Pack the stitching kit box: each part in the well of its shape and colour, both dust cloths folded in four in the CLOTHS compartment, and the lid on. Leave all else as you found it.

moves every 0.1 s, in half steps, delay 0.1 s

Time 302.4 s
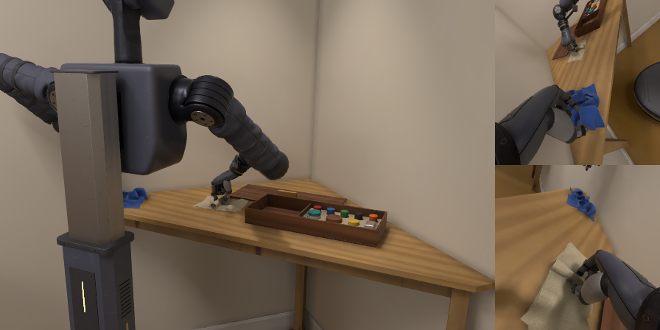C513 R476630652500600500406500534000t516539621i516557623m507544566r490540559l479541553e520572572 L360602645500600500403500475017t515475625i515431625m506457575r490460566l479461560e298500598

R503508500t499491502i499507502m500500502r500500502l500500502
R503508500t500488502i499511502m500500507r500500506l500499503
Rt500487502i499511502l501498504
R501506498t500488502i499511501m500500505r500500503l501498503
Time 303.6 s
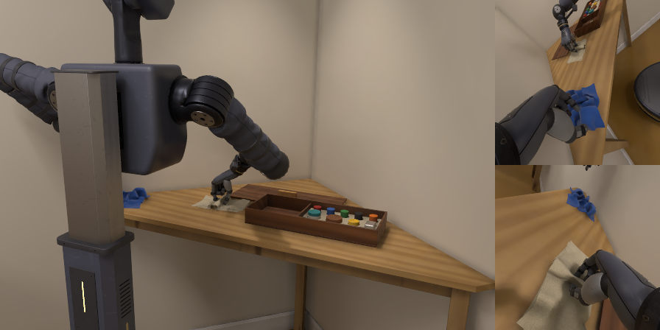C513 R476630652500600500406500534000t516539621i517558622m506543572r490540564l479540558e520572572 L360602645500600500403500475017t515475625i515431625m506457575r490460566l479461560e298500598

Rt501513495i501488496m500500497r500500497l501501498
R501504498m500500497l501501498
Rt501511496i501490497m500500497r500500497l500500498
Rt501506499i501495499m500500497l500500498
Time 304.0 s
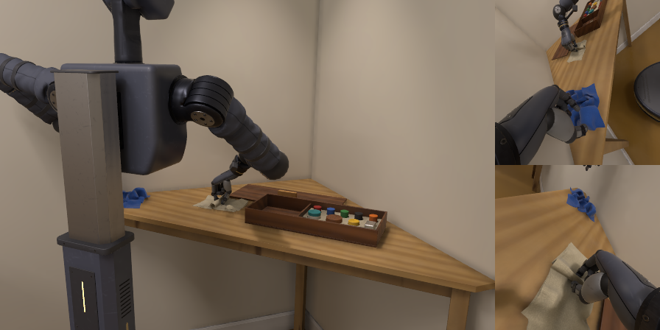C513 R476630652500600500406500534000t516541621i516556623m506543568r491540560l479540555e520572572 L360602645500600500403500475017t515475625i515431625m506457575r490460566l479461560e298500598

Rt500503500i500498500m500500497r499500497l500500498
Rm500500497l500500498
Rt500501500i500499500r500501498l500501498
R500508500t501507498i501493498m500501499r500502499l500501499
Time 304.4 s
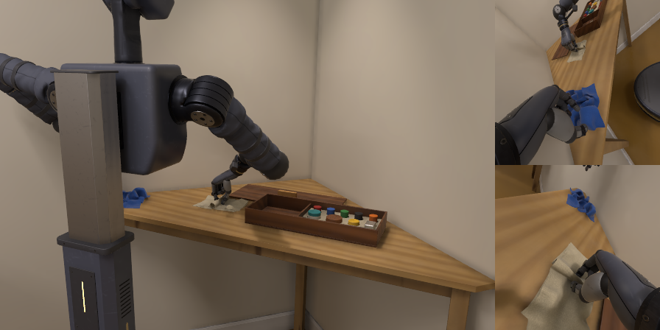C513 R476630652500600500406500534000t516541622i516557623m506544564r490540557l479541552e520572572 L360602645500600500403500475017t515475625i515431625m506457575r490460566l479461560e298500598

Rt502515494i503486494
Rt502518492i503483493m500501499
Rt502518492r500501499
R501506498
Rt502519492i503482492
Rl500500499
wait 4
R500508500
hold
hold
hold
R501506498
R501502498
R500494500
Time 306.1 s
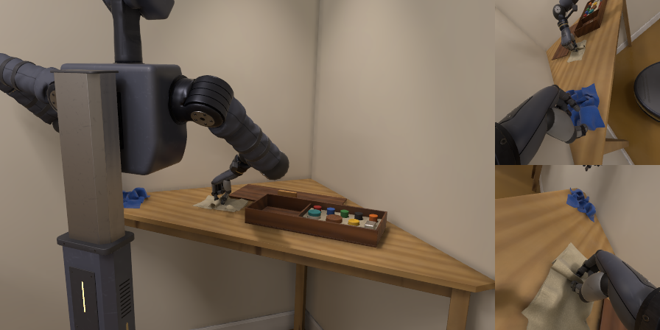C513 R476630652500600500406500534000t516542622i516556623m506545563r490543556l478541551e520572572 L360602645500600500403500475017t515475625i515431625m506457575r490460566l479461560e298500598

R502486501
R502478501
R501472498
R501472496
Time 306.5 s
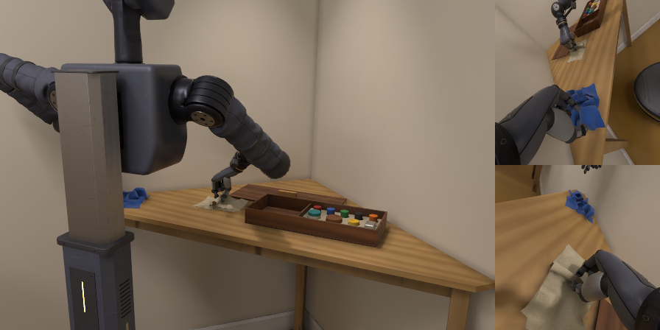C513 R476626652500600500406500534000t516542622i516557623m506545563r490543556l478541551e521572572 L360602645500600500403500475017t515475625i515431625m506457575r490460566l479461560e298500598

R501474496
R502474497
R502474497
R503474495500502500500
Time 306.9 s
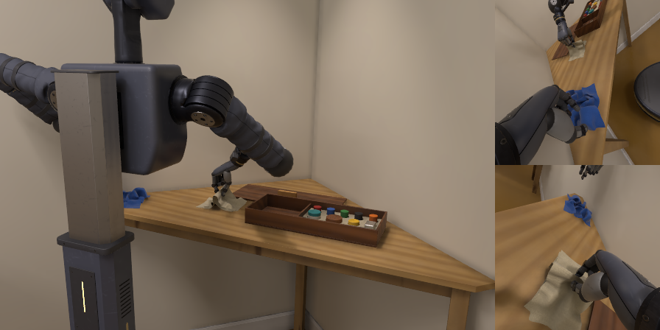C513 R476619651500600500406500534000t516542622i516557623m506545563r490543556l478541551e524570571 L360602645500600500403500475017t515475625i515431625m506457575r490460566l479461560e298500598

R502474494
R503474492500502500500
R503474492
R506474492500504500500
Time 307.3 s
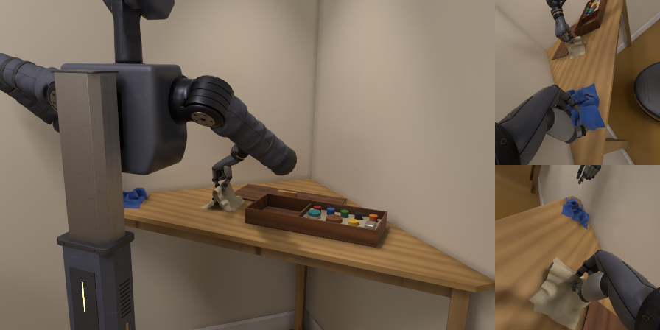C513 R477614650500600500407500536000t516542622i516557623m506545563r490543556l478541551e525569570 L360602645500600500403500475017t515475625i515431625m506457575r490460566l479461560e298500598

R506474492
R504476491497502500500
R504476491497502500500
R503474492500502500500
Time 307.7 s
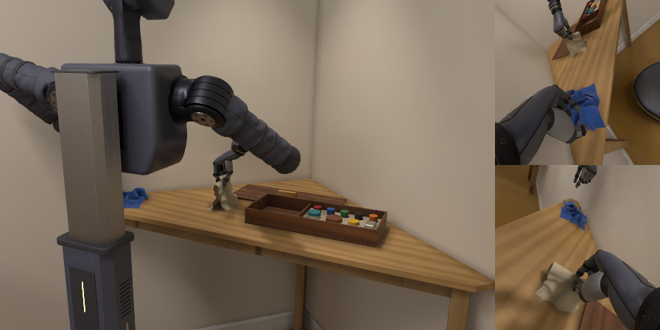C513 R478608648500600499408501538000t515542622i516557623m506545563r490543556l478541551e529567568 L360602645500600500403500475017t515475625i515431625m506457575r490460566l479461560e298500598

R503474492500502500500
R503478492500502500500
R505482493500502500500
R503486495
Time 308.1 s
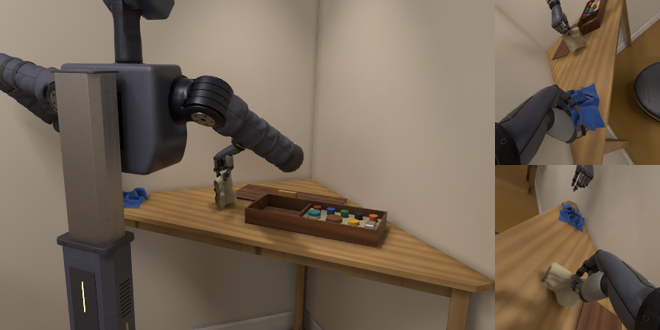C513 R478604646500600500408500539000t515542622i516557623m506545563r490543556l478541551e530565568 L360602645500600500403500475017t515475625i515431625m506457575r490460566l479461560e298500598

R501490498
hold
hold
hold
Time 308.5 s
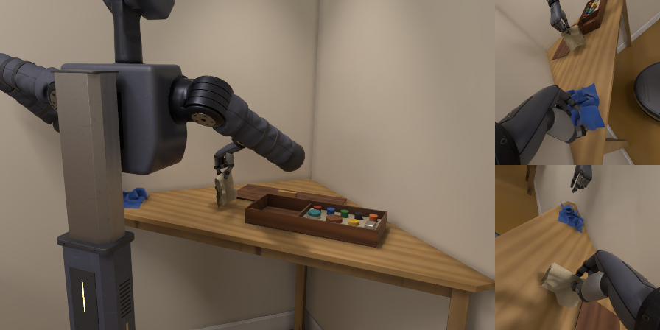C513 R479602646500600499408501540000t515542622i516557623m506545563r490543556l478541551e531565567 L360602645500600500403500475017t515475625i515431625m506457575r490460566l479461560e298500598

hold
hold
hold
hold
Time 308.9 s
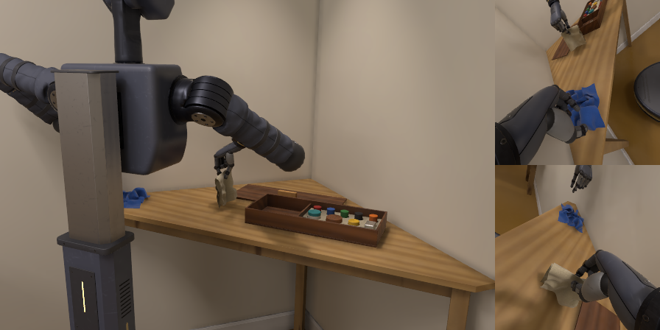C513 R479602646500600499408501540000t515542622i516557623m506545563r490543556l478541551e531565567 L360602645500600500403500475017t515475625i515431625m506457575r490460566l479461560e298500598

hold
R500500497
hold
R500500500500502500500
hold
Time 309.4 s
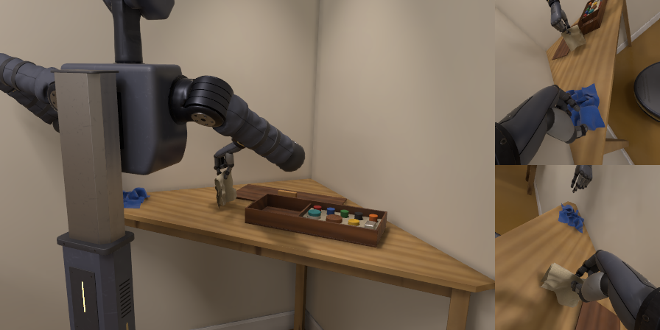C513 R479602646500600499408501540000t515542622i516557623m506545563r490543556l478541551e531565567 L360602645500600500403500475017t515475625i515431625m506457575r490460566l479461560e298500598

hold
hold
R502500497
R505500496
R510500493
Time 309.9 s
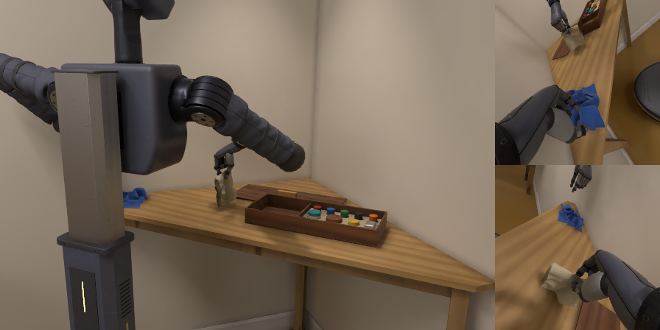C513 R479602646500600499408501540000t515542622i516557623m506545563r490543556l478541551e531565567 L360602645500600500403500475017t515475625i515431625m506457575r490460566l479461560e298500598

R514502488
R518502486
R518500486502502501500
R519500487
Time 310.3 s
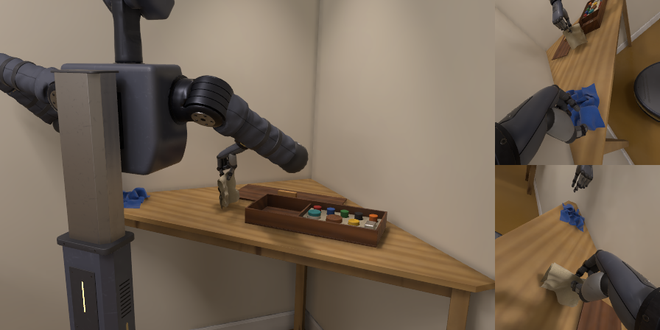C513 R483602643500600500409500541000t515542622i516557623m506545563r490543556l478541551e534565563 L360602645500600500403500475017t515475625i515431625m506457575r490460566l479461560e298500598

R520502485500502500500
R519502484
R519502484
R519502484500502500500
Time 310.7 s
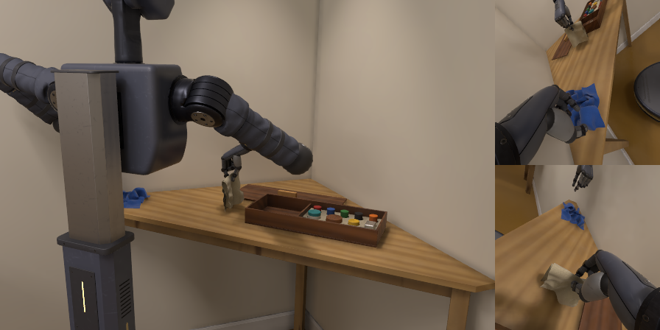C513 R486603640500600500409500542000t515542622i516557623m506545563r490543556l478541551e536565560 L360602645500600500403500475017t515475625i515431625m506457575r490460566l479461560e298500598

R519502484
R518502486
R520502485
R520502485500502500500e516492482
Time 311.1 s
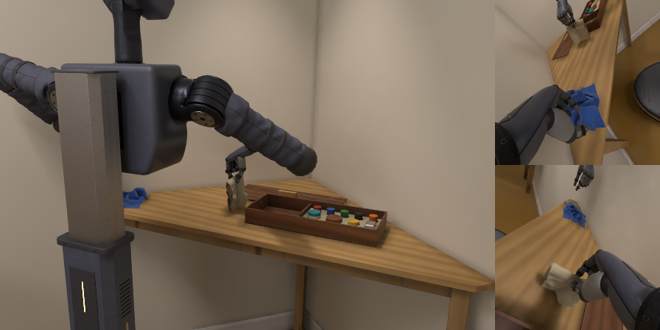C513 R490603636500600500410500543000t515542622i516557623m506545563r490543556l478541551e538565555 L360602645500600500403500475017t515475625i515431625m506457575r490460566l479461560e298500598

R519502487
R521500488
R521502488
R521502488
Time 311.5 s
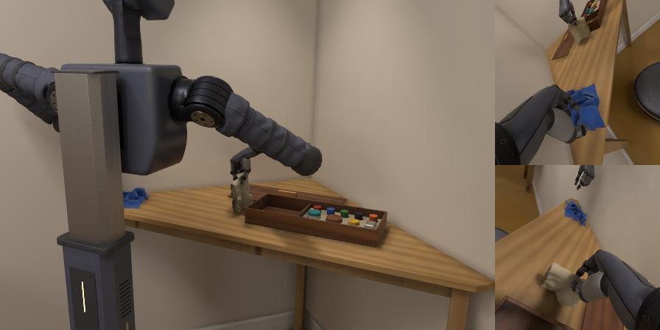C513 R496604633500600500410500543000t515542622i516557623m506545563r490543556l478541551e542563551 L360602645500600500403500475017t515475625i515431625m506457575r490460566l479461560e298500598

R521502488
R521502488
R521502488
R521502488
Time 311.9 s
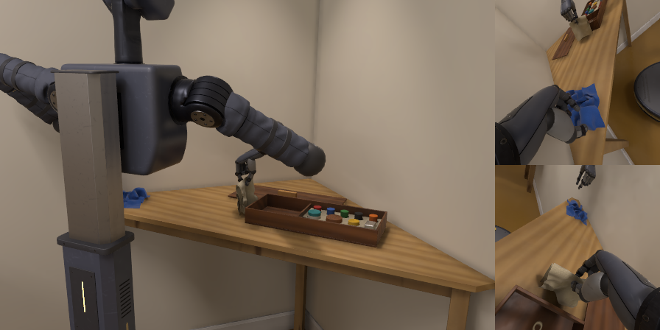C513 R499604631500600500410500543000t515542622i516557623m506545563r490543556l478541551e543563548 L360602645500600500403500475017t515475625i515431625m506457575r490460566l479461560e298500598

R523502489
R523502489
R523502489
R521502491
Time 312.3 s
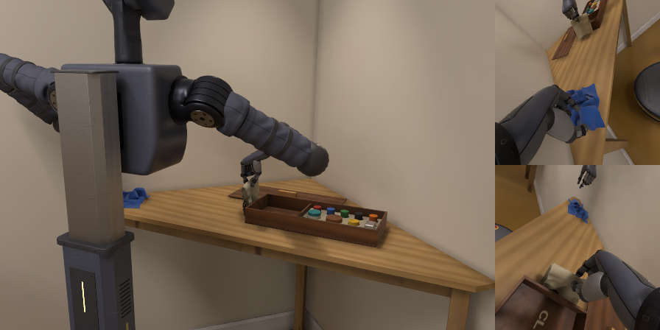C513 R504605628500600500410500543000t515542622i516557623m506545563r490543556l478541551e544562544 L360602645500600500403500475017t515475625i515431625m506457575r490460566l479461560e298500598

R521504491
R523504489
R523504489
R521504491
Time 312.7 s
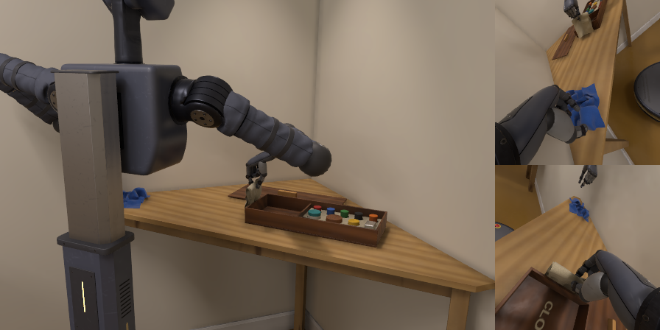C513 R509605626500600500410500544000t515542622i516557623m506545563r490543556l478541551e546561541 L360602645500600500403500475017t515475625i515431625m506457575r490460566l479461560e298500598

R520504490
R521504488
R521506488
R521508491
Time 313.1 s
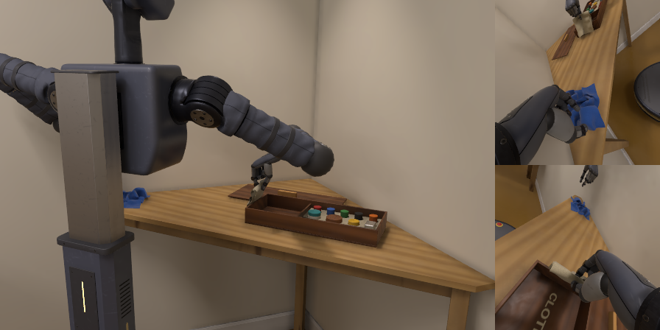C513 R514607623500600500410500544000t515542622i516557623m506545563r490543556l478541551e547560538 L360602645500600500403500475017t515475625i515431625m506457575r490460566l479461560e298500598

R521508491
R521506491
R521508491
R520510490
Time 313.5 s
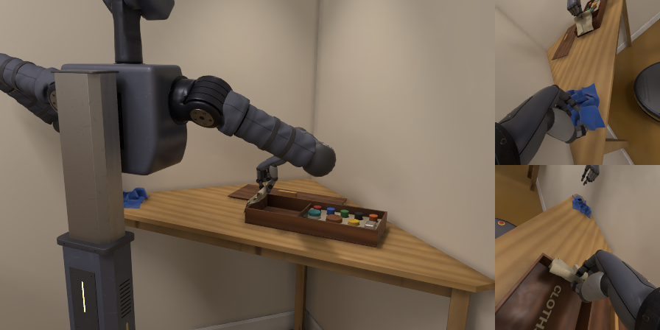C513 R519608621500600500410500544000t515542622i516557623m506545563r490543556l478541551e547560536 L360602645500600500403500475017t515475625i515431625m506457575r490460566l479461560e298500598

R520510490
R520510490
R520510490
R519510491
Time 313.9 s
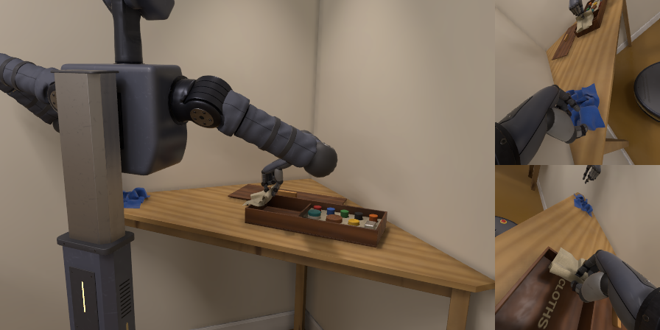C513 R523610619500600500410500544000t515542622i516557623m506545563r490543556l478541551e548560534 L360602645500600500403500475017t515475625i515431625m506457575r490460566l479461560e298500598

R520510492
R521510491
R520510490
R516510492
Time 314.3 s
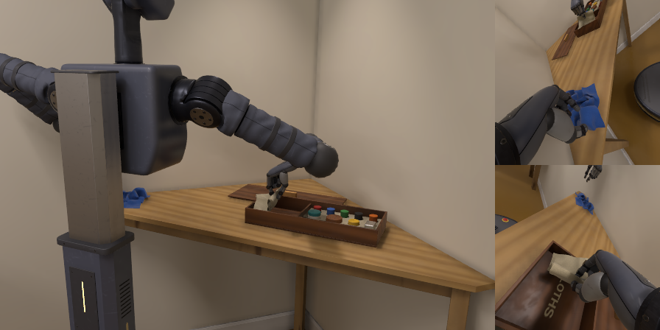C513 R528613617500600500410500544000t515542622i516557623m506545563r490543556l478541551e548560531 L360602645500600500403500475017t515475625i515431625m506457575r490460566l479461560e298500598

R515508493
R511506495
R507504497
hold
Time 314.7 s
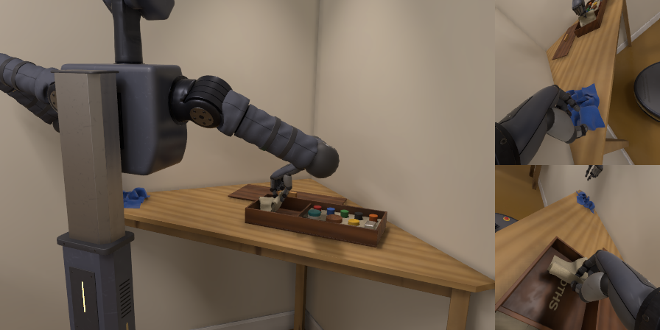C513 R530614616500600500410500544000t515542622i516557623m506545563r490543556l478541551e548560531 L360602645500600500403500475017t515475625i515431625m506457575r490460566l479461560e298500598

hold
hold
hold
hold
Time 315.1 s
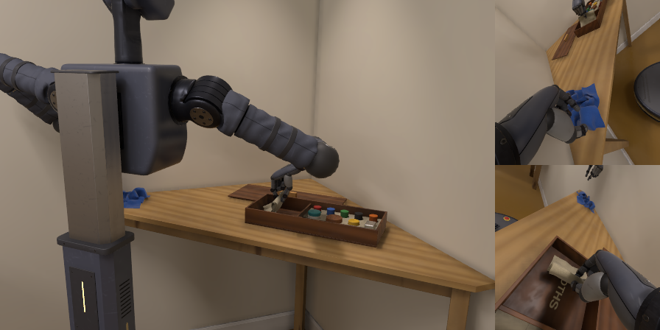C513 R530614616500600500410500544000t515542622i516557624m506545563r490543556l478541551e548560531 L360602645500600500403500475017t515475625i515431625m506457575r490460566l479461560e298500598

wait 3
R500502500
R503504500500502503500
R505508496502502504500
R508510496502500504500
R508510496502500504500
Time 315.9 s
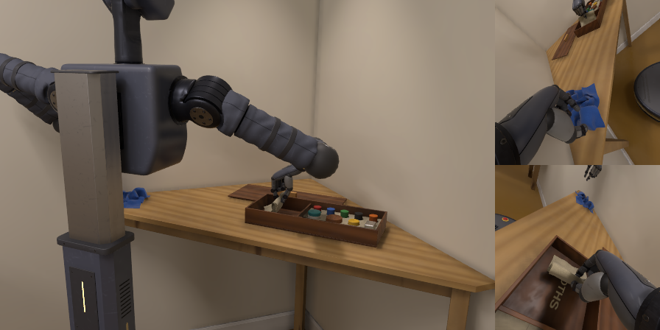C513 R531615616498600501410498544000t515542622i516557624m506545563r490543556l478541551e548560530 L360602645500600500403500475017t515475625i515431625m506457575r490460566l479461560e298500598

R507508497502500504500
R507508497502500504500
R505508496502500504500
R505508496502500504500
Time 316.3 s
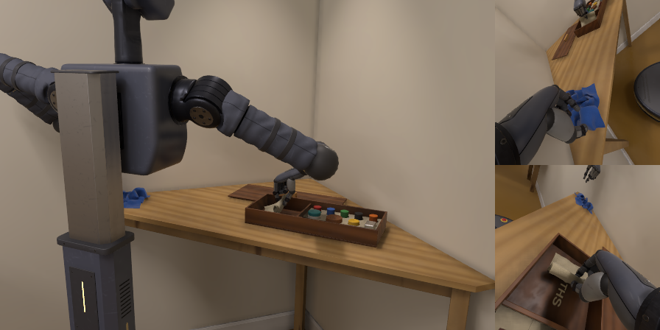C513 R532617615495600502410495544000t515542622i516557624m506545563r490543556l478541551e548561529 L360602645500600500403500475017t515475625i515431625m506457575r490460566l479461560e298500598

R508510496502500504500
R507510497502500504500
R507510497502500504500
R507510497502500504500
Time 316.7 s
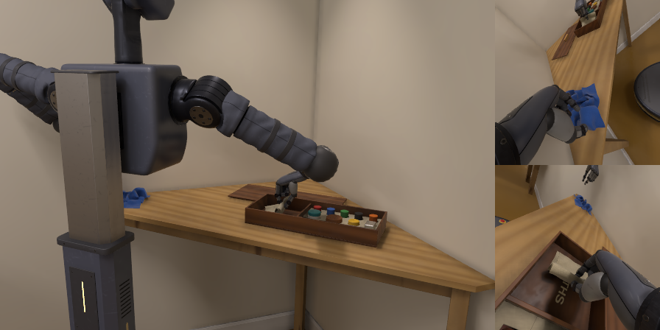C513 R534620614492600504411491544000t515542622i516557624m506545563r490543556l478541551e547562529 L360602645500600500403500475017t515475625i515431625m506457575r490460566l479461560e298500598

R505510496503500507500
R504510498503500507500
R504510498502500504500
R504510498502500504500e500498500
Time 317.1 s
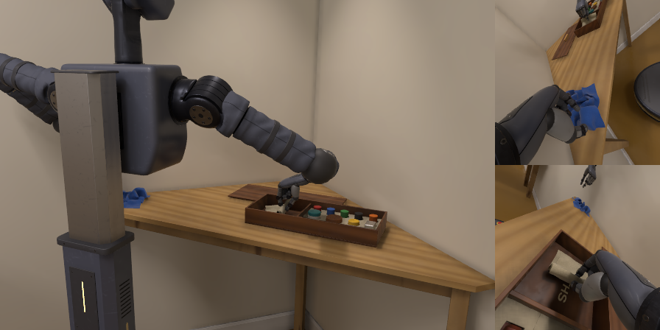C513 R535622614488599506411486544000t515542622i516557624m506545563r490543556l478541551e546563529 L360602645500600500403500475017t515475625i515431625m506457575r490460566l479461560e298500598

R505510496504500505500
R507510497504500505500
R504512498503500507500
R503510500
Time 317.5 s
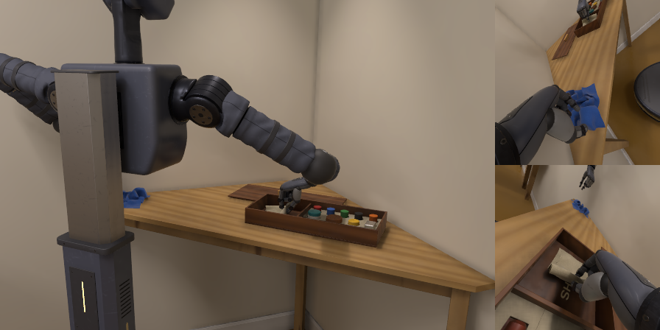C513 R536624613484598508412482543000t515542622i516557624m506545563r490543556l478541551e546564529 L360602645500600500403500475017t515475625i515431625m506457575r490460566l479461560e298500598

R503508500500500503500
R503504500500500503500
hold
Ri503481492
